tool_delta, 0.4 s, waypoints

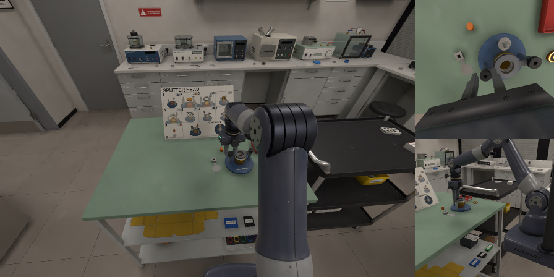R 108 553 550, 1 100 0, 97 -1 23, 31. Base. Head 3 40. Camera 649, 0 65 76, 100 0 0

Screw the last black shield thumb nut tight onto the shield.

R499501500500500389500 B500500500
